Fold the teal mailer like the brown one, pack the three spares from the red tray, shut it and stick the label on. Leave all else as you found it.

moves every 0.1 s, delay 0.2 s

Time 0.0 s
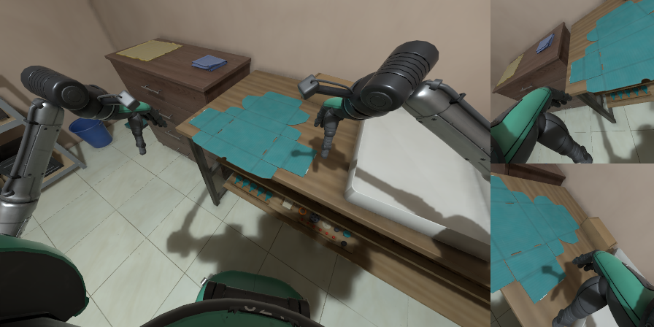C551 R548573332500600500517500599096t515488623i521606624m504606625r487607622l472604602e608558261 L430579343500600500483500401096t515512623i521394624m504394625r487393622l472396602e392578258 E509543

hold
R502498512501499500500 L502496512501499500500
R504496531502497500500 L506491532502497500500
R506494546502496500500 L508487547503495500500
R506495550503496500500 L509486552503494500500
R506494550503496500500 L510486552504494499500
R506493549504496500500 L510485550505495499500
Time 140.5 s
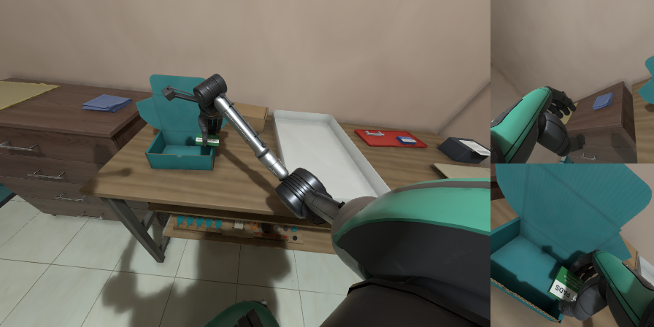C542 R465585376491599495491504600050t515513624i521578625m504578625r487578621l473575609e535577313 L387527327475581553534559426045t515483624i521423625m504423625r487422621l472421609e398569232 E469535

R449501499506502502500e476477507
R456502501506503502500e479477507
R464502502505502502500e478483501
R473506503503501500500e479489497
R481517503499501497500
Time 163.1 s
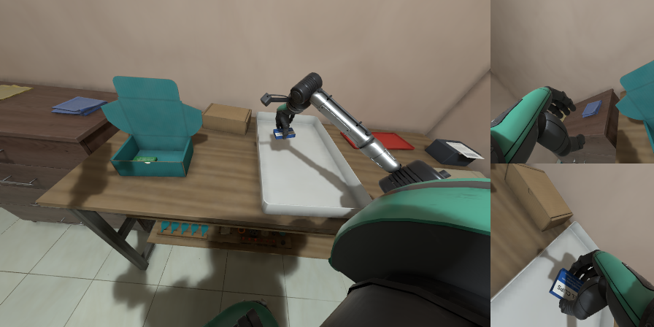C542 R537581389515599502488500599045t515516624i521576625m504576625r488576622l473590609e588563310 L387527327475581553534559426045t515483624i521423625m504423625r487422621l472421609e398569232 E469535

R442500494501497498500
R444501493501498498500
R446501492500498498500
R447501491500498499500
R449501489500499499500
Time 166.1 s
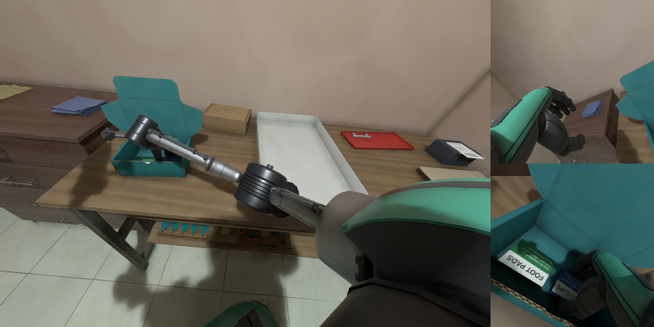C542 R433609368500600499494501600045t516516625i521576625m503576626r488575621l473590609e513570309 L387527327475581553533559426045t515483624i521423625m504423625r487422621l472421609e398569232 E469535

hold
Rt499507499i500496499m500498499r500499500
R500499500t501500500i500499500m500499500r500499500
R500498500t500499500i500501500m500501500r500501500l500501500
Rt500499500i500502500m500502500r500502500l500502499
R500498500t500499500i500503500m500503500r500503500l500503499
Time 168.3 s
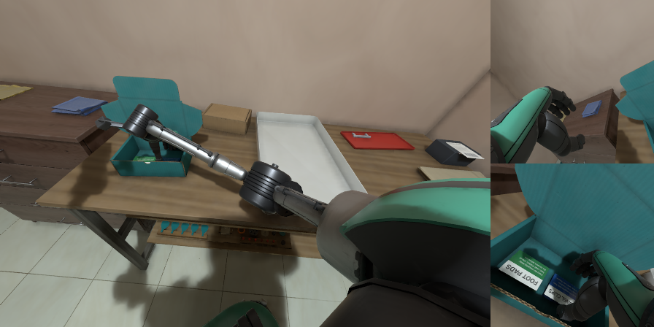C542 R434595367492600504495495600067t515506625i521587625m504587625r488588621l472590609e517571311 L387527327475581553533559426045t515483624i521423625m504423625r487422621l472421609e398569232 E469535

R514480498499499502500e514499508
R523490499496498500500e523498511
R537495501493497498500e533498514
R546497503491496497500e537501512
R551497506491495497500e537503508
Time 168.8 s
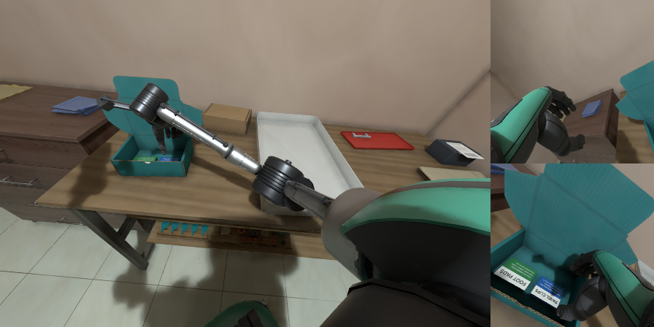C542 R444585366489599501492498600067t515506625i521587625m504587625r488588621l472590609e527570316 L387527327475581553534559426045t515483624i521423625m504423625r487422621l472421609e398569232 E469535

R549497509493495496500e535502506
R544496513498496493500
R539497517502497489500
R536496520505497486500
R536497521507497483500
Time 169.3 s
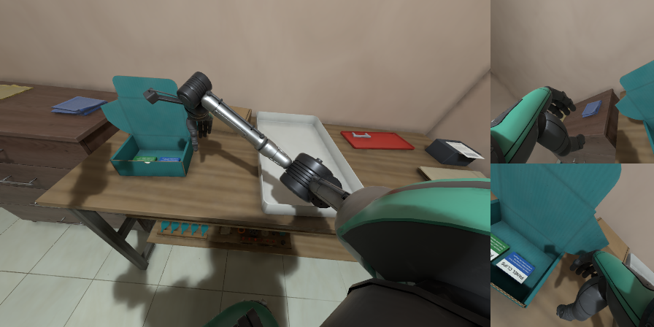C542 R468584372499600494485506599067t515506625i521587625m504587625r488588621l472590609e544569320 L387526327475581553533559426045t515483624i521423625m504423625r487422621l472421609e398569232 E469535

R537497521507498485500
R538497520505499489500
R542498518503500494500
R545498516
R547498514500501501500e539496495
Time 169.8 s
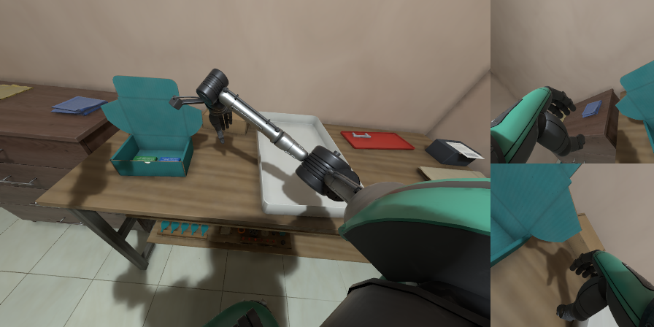C542 R489582382521598503483501599067t515506625i521587625m504587625r488588621l472590609e554566322 L387526327475581553533559426045t515483624i521423625m504423625r487422621l472421609e398569232 E469535

R548498512500501503500
R549498511500502503500
R550499510500502503500
R550498510499503503500
R551498510499503504500
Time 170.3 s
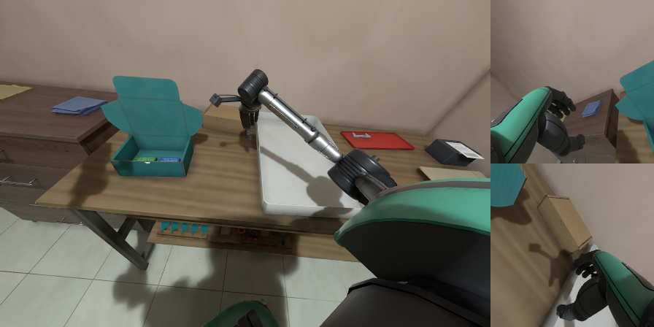C542 R514582389518598503485500599067t515506625i521587625m504587625r488588621l472590609e575564317 L387527327475581553533559426045t515483624i521423625m504423625r487422621l472421609e398569232 E469535

R551498510499503504500
R552499509500503503500
R551499510500503503500e531487482
R551499510500502503500e528486482
R550500511500502503500e525483484
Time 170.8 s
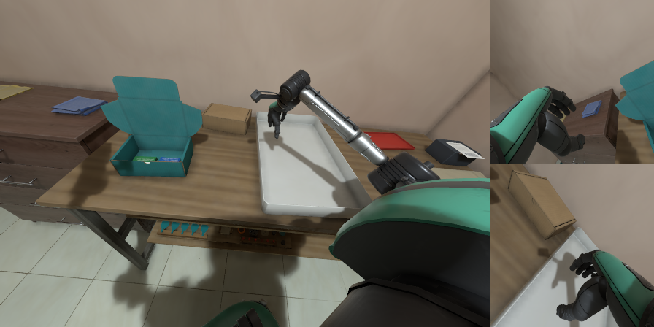C542 R540581394511599501490500600067t515506625i521587625m504587625r488588621l472590609e593558309 L387527327475581553533559426045t515483624i521423625m504423625r487422621l472421609e398569232 E469535

R550500511500502502500
R549500511500502502500
R549500511500502502500
R549501512500502502500
R549501512500502502500
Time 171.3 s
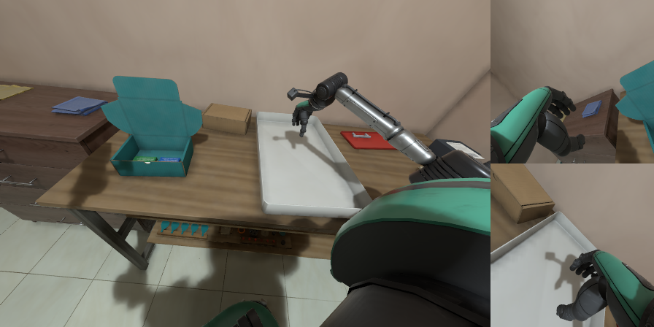C542 R564581399507600501493500600067t515506625i521587625m504587625r488588621l472590609e602550302 L387527327475581553533559426045t515483624i521423625m504423625r487422621l472421609e398569232 E469535

R550502511500502502500
R550502511500502502500
R550502511500502502500
R550502512500501502500
R550503512500501502500
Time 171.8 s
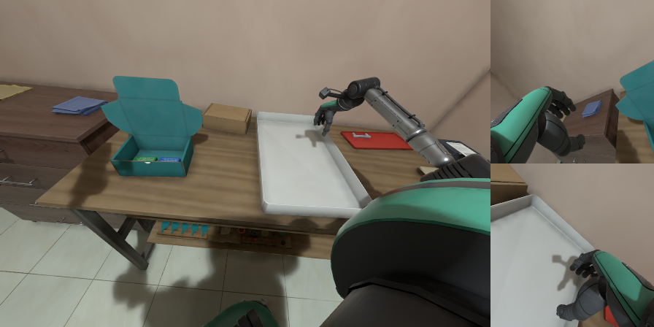C542 R592583405502600500497500600067t515506625i521587625m504587625r488588621l472590609e605549299 L387527327475581553533559426045t515483624i521423625m504423625r487422621l472421609e398569232 E469535

R547502511500502501500
R529501507
hold
R501500500
hold
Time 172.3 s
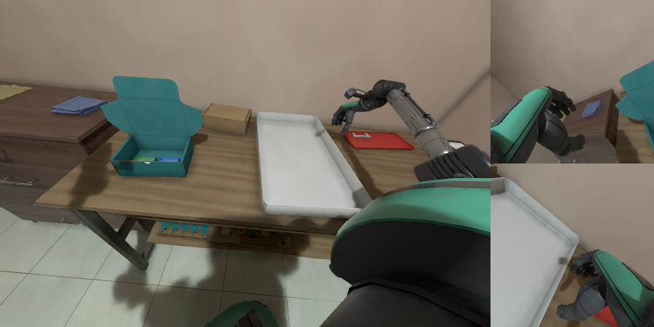C542 R610584409500600499498501600067t515506625i521587625m504587625r488588621l472590609e603547303 L387527327475581553533559426045t515483624i521423625m504423625r487422621l472421609e398569232 E469535

hold
B500495500
B499487500
B499478500
B498469500
B498461500
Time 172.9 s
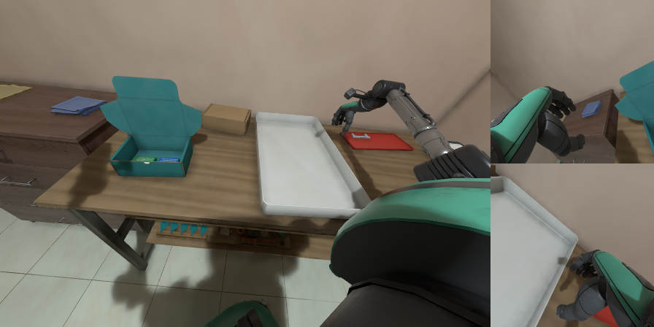C542 R610583410501600500498500600067t515506625i521587625m504587625r488588621l472590609e605547304 L387527327475581553534559426045t515483624i521423625m504423625r487422621l472421609e401569233 E469535

B498454500
B498450500
B497447500
B497445500
B497445500
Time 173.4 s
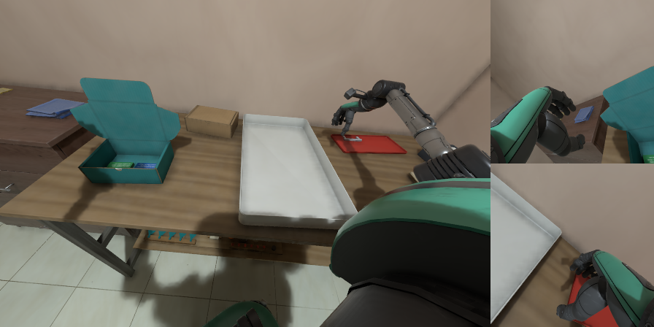C542 R610584409500600500498500600067t515506625i521587625m504587625r488588621l472590609e605547304 L387527327475581553534559426045t515483624i521423625m504423625r487422621l472421609e401569234 E469535

B497447500
B497450499
B498455499
B498461500
B499469500
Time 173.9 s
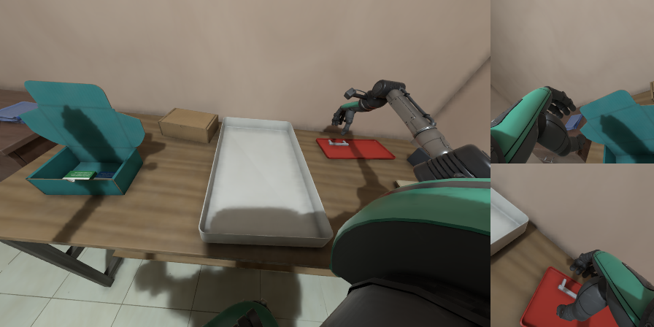C542 R610584409500600500498500600067t515506625i521587625m504587625r488588621l472590609e604547304 L387527327475581553533559426045t515483624i521423625m504423625r487422621l472421609e400569233 E469536

B499477500
B499487500
hold
hold
hold
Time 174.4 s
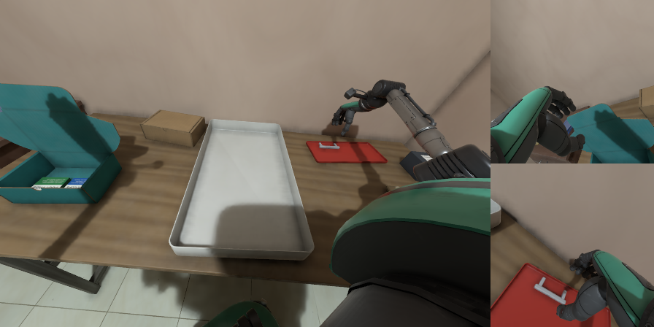C542 R610585409500600499498501600067t515506625i521587625m504587625r488588621l472590609e602547302 L387526327474581553533559426045t515483624i521423625m504423625r487422621l472421609e397569232 E469536

hold
hold
hold
hold
hold
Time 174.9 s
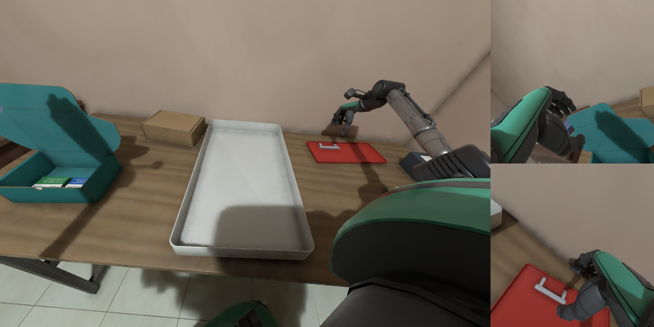C542 R610584409500600500498500600067t515506625i521587625m504587625r488588621l472590609e603547303 L387527327475581553533559426045t515483624i521423625m504423625r487422621l472421609e398569232 E469535

hold
hold
R500512500i500498500m500498500r500498500l500498500
R499525499t500505500i500493500m500493500r500493500l500492500
R498532498t500510500i500488500m500488500r500488500l500487500
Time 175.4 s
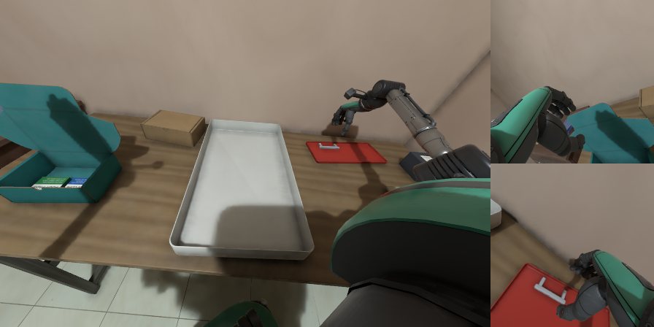C542 R610584409500600500498500600067t515506625i521587625m504587625r488588621l472590609e603547303 L387527327475581553534559426045t515483624i521423625m504423625r487422621l472421609e398569232 E469535

R498529499i500488500m500488500r500488500l500488500
R499518499t500510500i500488500m500488500r500488500l500488500
R499507500t500509500i500495500m500494500r500495500l500494500
Rt500510500i500495500m500494500r500495500l500495500
Rt500501499m500498499r500496500
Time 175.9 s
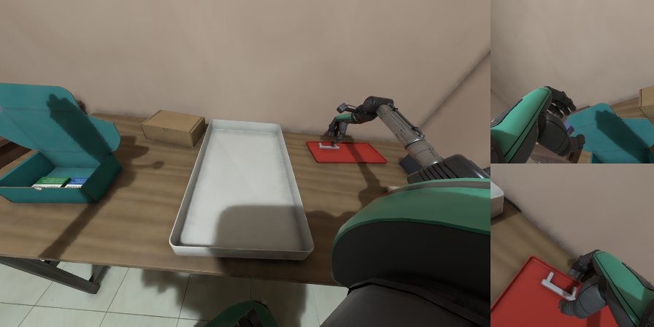C542 R609597409500600500498500600040t515517625i521572625m504572626r488572622l472573609e602553301 L387527327475581553533559426045t515483624i521423625m504423625r487422621l472421609e398569232 E469535

Rt500505498i500493499m500495499
R500501499t500501500i500499500m500501500r499500500l500501500
R500510500500499500500i500501500r500502500
R500519500500498500500r500502500
R499522501500497500500m500501500
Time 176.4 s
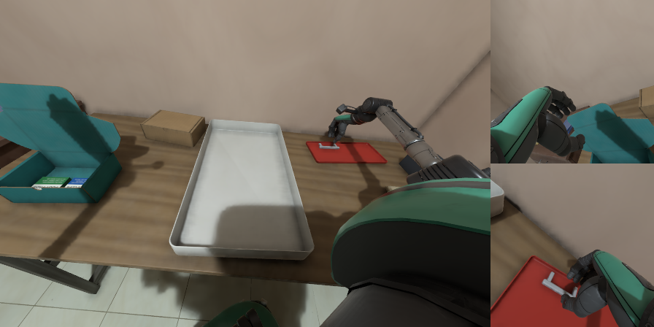C542 R609597409500600500498500600028t515524624i521567625m504568625r487568622l472571609e602553302 L387527327475581553533559426045t515483624i521423625m504423625r487422621l472421609e398569232 E469535

R499519500
R500514500
R500511500
R500508500
R500506500
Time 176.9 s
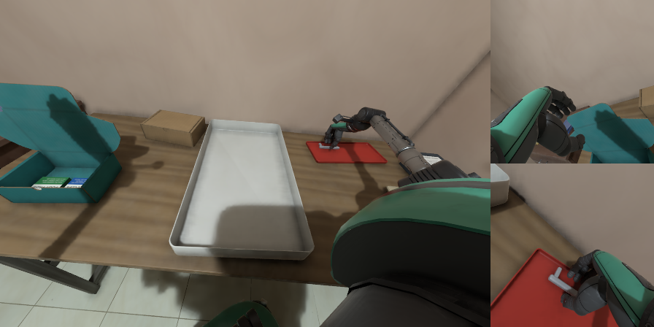C542 R609607409500600499495501600030t515524625i521569625m504570625r488570622l472571609e600557302 L387527327475581553533559426045t515483624i521423625m504423625r487422621l472421609e398569232 E469535

R500504500
R500501500
hold
hold
hold
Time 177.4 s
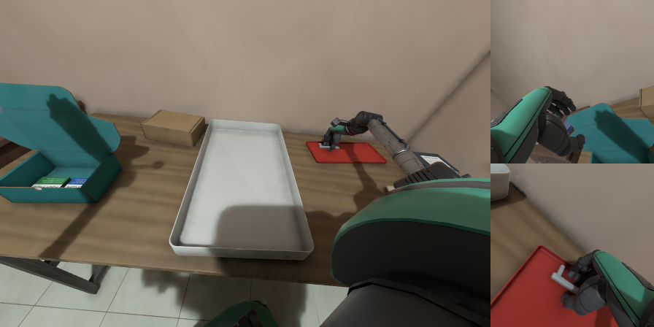C542 R609609409500600499495501600030t515524625i521569625m504570625r488570622l472571609e599558302 L387527327475581553533559426045t515483624i521423625m504423625r487422621l472421609e398569232 E469535

Rt500504500i500497500m500497500r500497500l500497500
Rt500507500i500495500m500495500r500495500l500495500
Rr500495500l500495500
Rt500506500i500495500m500495500r500495500l500495500
Rt500505500i500495500m500495500r500495500l500495500
Rt500505500i500495500m500495500r500495500l500495500
Rt500505500i500495500m500495500r500495500l500495500
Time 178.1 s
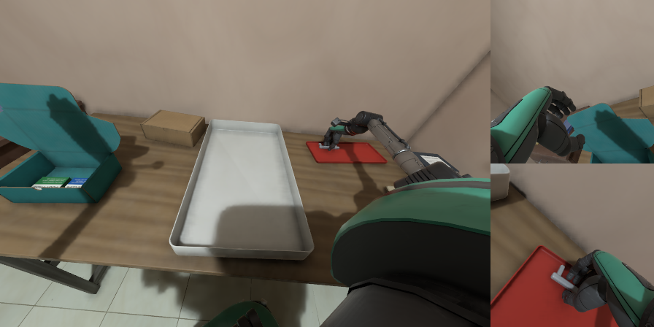C542 R609609409500600499495501600019t515531625i521564625m504565625r488565622l472566609e599558302 L387527327475581553533559426045t515483624i521423625m504423625r487422621l472421609e398569232 E469535

Rt500506500i500495500m500495500r500495500l500495500
Rt500501500i500499500m500495500r500495500l500495500
Rt500506498i500497499m500499499r500495500l500496500
Rt501513495i500495497m500499498r500498499
Rt501520493i499491497m500498498r500498499
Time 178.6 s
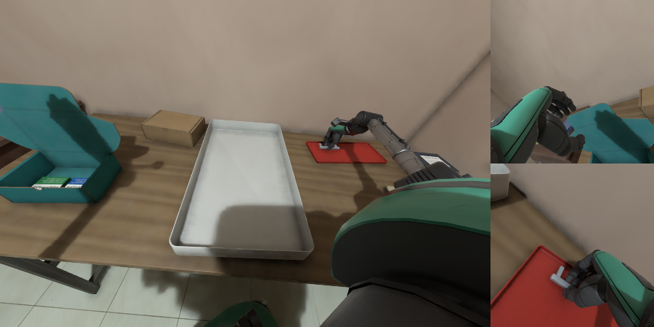C542 R609609409500600500495500600009t515534626i521559626m504558626r487557622l472558609e599558302 L387527327475581553533559426045t515483624i521423625m504423625r487422621l472421609e398569232 E469535

Rt501519493i499490496m500497498r500498499
Rm501496498r500498499
Rt500516494i500488496
hold
hold
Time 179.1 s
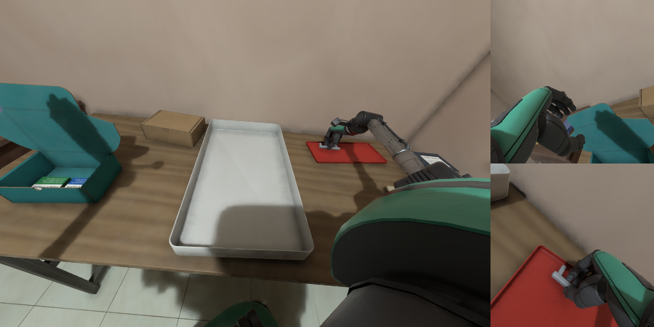C542 R609609409500600499495501600007t516537624i521560625m504558625r487556622l472556609e599558302 L387527327475581553533559426045t515483624i521423625m504423625r487422621l472421609e398569232 E469535

hold
hold
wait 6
R500498500
R500496500
R500492499
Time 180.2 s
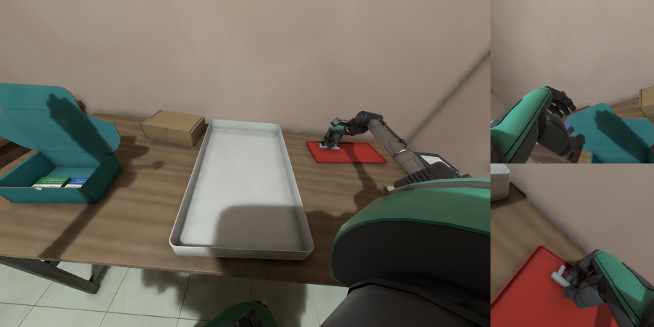C542 R609609409500600499495501600007t516537624i522559626m505558625r487556622l472556609e599558302 L387527327475581553533559426045t515483624i521423625m504423625r487422621l472421609e398569232 E469535

R500487499
R500479500
R500471500
R500459500
R500453499
